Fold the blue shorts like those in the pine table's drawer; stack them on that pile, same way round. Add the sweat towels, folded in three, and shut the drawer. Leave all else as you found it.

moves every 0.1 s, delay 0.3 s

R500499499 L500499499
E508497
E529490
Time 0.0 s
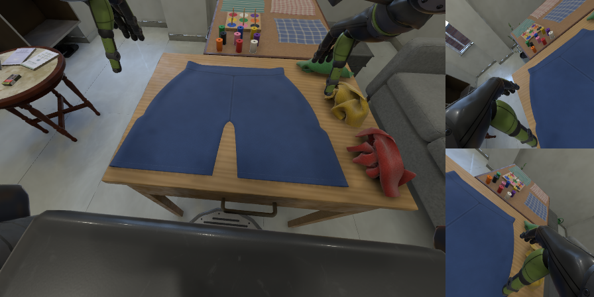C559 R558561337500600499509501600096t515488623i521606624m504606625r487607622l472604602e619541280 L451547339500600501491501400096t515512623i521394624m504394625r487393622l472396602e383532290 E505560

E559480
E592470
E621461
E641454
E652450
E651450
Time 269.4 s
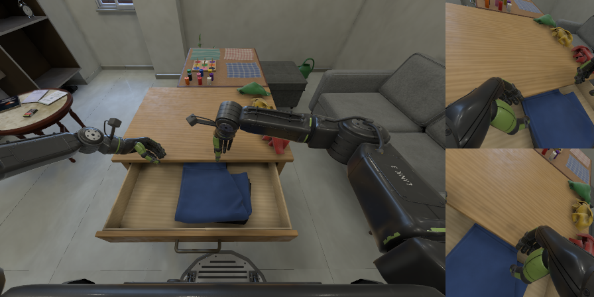C550 R494624345490596472497527596033t515523624i521570625m504570625r487571622l472573609e575567311 L438626346569567473488473404033t515477624i521430625m504430626r487426622l473427609e374556270 E500550

R491498474510500501500 L493491483510506507500
R492500476509500501500 L493493485509505506500
R493502479507500500500 L493494487507503505500
R492504480507500499500 L493495488506502504500
R492506481507500499500 L493495488506502504500
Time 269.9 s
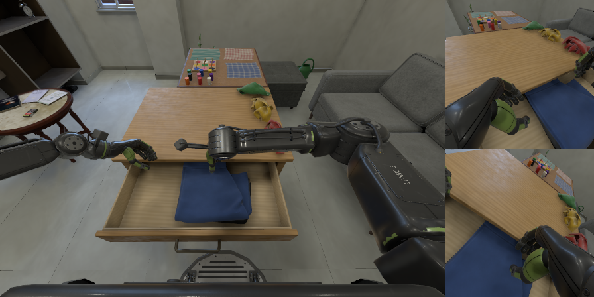C550 R489623332490599491496508600033t515523624i521570625m504570625r487571622l472573609e573568312 L433621337555582481480491403033t515477624i521430625m504430626r488429621l473427609e369553258 E500550

R492509481507500500500 L493496488506502504500
R492511482507500500500 L493496489506501503500
R492513482506500499500e481510499 L494496490505501503500
R492515482506500499500e480510499 L494496490505501503500
R492516484506500499500 L494497492504501503500
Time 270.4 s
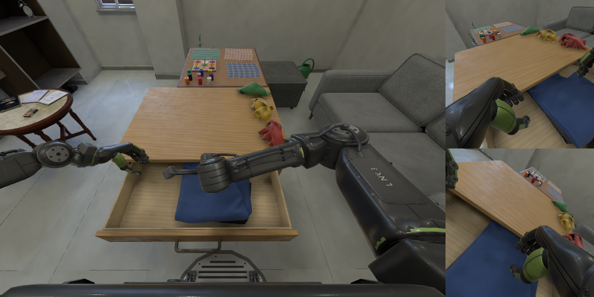C550 R484628321490599506496494600033t515523624i521570625m504570625r487571622l472573609e565573312 L428619331547588490476502403033t515477624i521430625m504430626r488429621l473427609e367553248 E500550

R493515486505500499500 L494498493503501502500
R495511489504500500500 L496498494503501501500
R497509492503500500500 L497499495
R498505495
R499502497
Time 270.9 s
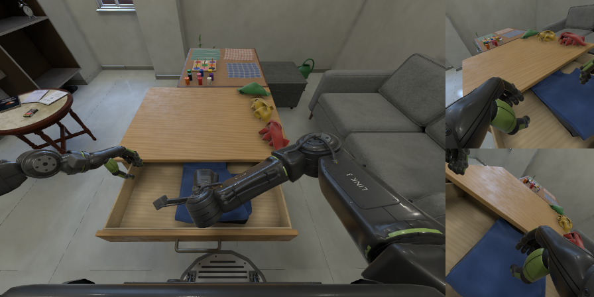C550 R480636314492598516496484599033t515523624i521570625m504570625r487571622l472573609e556580311 L424619327543590496475508404033t515477624i521430625m504430626r488429621l473427609e366554241 E500550

hold
hold
hold
hold
hold
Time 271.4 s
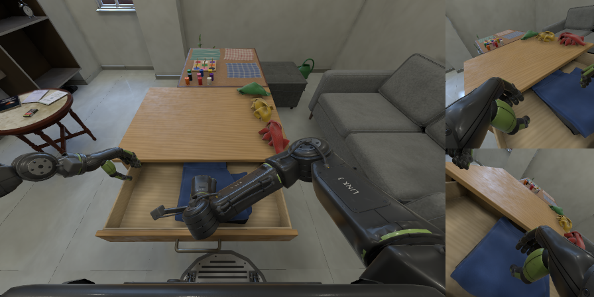C550 R479637313492598517496483598033t515523624i521570625m504570625r487571622l472573609e554581310 L424619327543590496474508404033t515477624i521430625m504430626r488429621l473427609e366554240 E500550

R502499500
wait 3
R507495502t500491500i500509500m500509500r500509500l501508500
R515490505499499501500
R523486508498498502500t500493500l500507500e530485504
R529484510497498503500e538481502
R531482512497498503500e542481499
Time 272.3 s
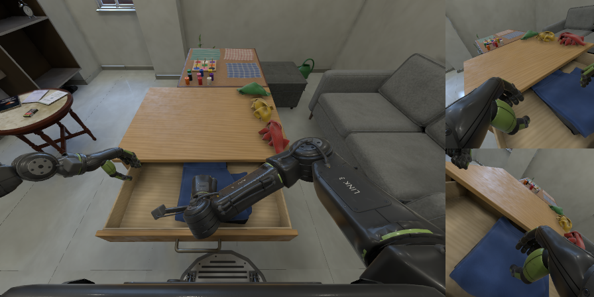C550 R482635314491598516495483599046t515517624i521577625m504577625r487578622l473579609e558580311 L424619327543590496474508404033t515477624i521430625m504430626r488429621l473427609e367554240 E500550

R531482513498497502500e543479497
R531484513498497502500
R531485513498498502500
R531487513498498502500
R531488514498498502500
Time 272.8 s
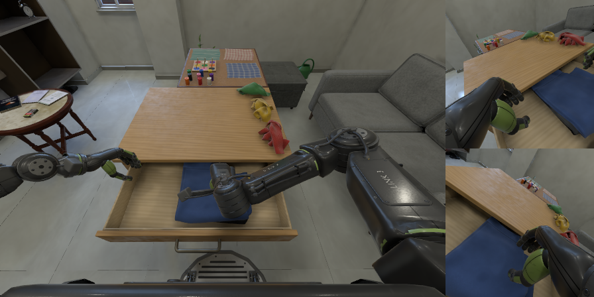C550 R496628320487598512492487599050t515514624i521579625m504579625r487580622l472582609e580569310 L424619327543590496474508404033t515477624i521430625m504430626r488429621l473427609e366554240 E500550

R531490514498498502500e539484481
R531492515499498502500e534483480
R531495515500498502500
R531497515500498501500
R531499516500498501500
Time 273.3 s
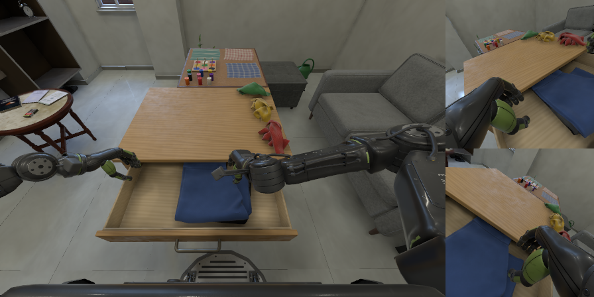C550 R514622329483598507488491599050t515514624i521579625m504579625r487580622l472582609e601561300 L423619327543590496474508404033t515477624i521430625m504430626r488429621l473427609e366554240 E500550

R530499516500498501500
R531499516500498501500
R531499517500498501500e518490480
R531499517500498501500
R530499517501498501500
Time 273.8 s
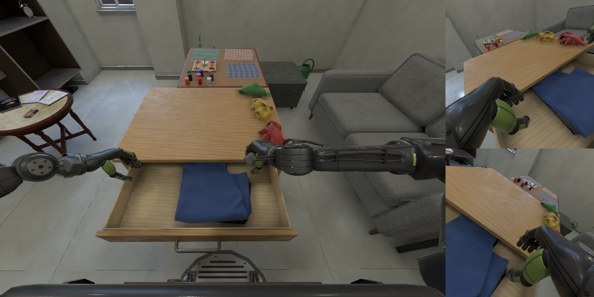C550 R530621338480598506484491598050t515514624i521579625m504579625r487580622l472582609e615557288 L423619327543590496474508404033t515477624i521430625m504430626r488429621l473427609e366554240 E500550

R530499517501498501500
R531499517500498501500
R531498518501498501500
R530498519501498501500
R530500519e503492494 Le501500500
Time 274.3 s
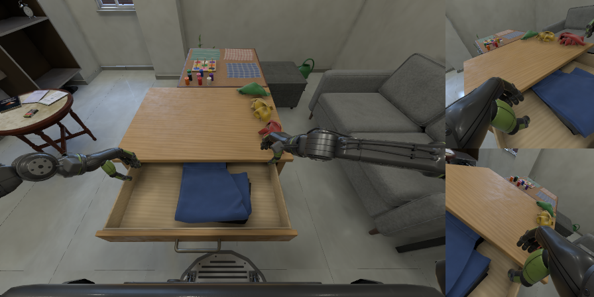C550 R545621346479598506481490598050t515514624i521579625m504579625r487580622l472582609e622554279 L423619327543590496474508404033t515477624i521430625m504430626r488429621l473427609e366554240 E500550

R530499519501498501500e501492496
R530499519e500492499
R529499519502498500500
R527499518502498500500
R524499515
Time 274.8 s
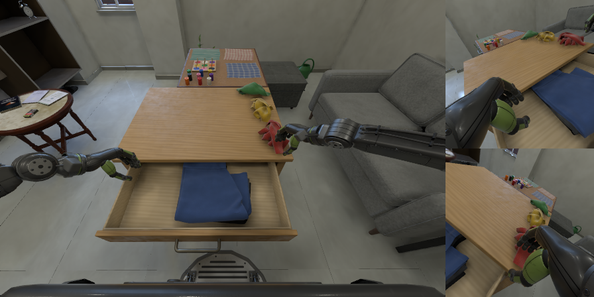C550 R562621358477597506477489597050t515514624i521579625m504579625r487580622l472582609e624550276 L423619327543590496474508404033t515477624i521430625m504430626r488429621l473427609e366554240 E500550

R517498511501499500500
R512498508502499500500
hold
R502499500
hold
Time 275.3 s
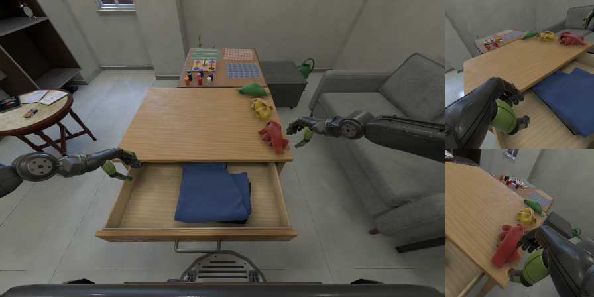C550 R573621366476597508475486596050t515514624i521579625m504579625r487580622l472582609e623549276 L423619327543590496474508404033t515477624i521430625m504430626r488429621l473427609e366554240 E500550

hold
hold
hold
R500500498
R499500498
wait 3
